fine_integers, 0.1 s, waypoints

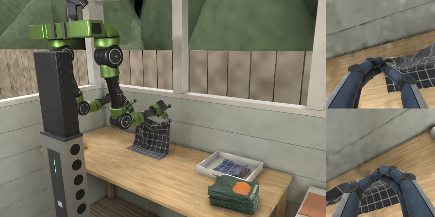R 641 -191 1064, 63 0 -77, -30 -92 -24, 0, tips 0 -9 147, 12 8 148, -12 6 148. L 639 137 1058, 63 0 -78, -28 -93 -23, 0, tips 0 4 145, 12 -4 148, -12 -3 146. Base. Camera -912 -1355 1659, 77 59 -25, 61 -79 -2
64092,-19150,106442,-27850,5579,-9950,0,0,-869,14736,1152,802,14840,-1151,602,14847,63931,13699,105828,-28028,5226,-9938,0,0,382,14508,1151,-400,14798,-1151,-335,14570,0,0,0

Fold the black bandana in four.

66571,-19174,102988,-27668,6003,-9993,70,0,514,14143,1151,-309,14363,-1151,-634,14373,66430,13746,102360,-27864,5331,-10036,21,0,-457,14118,1151,595,14354,-1152,179,14420,-62,54,6
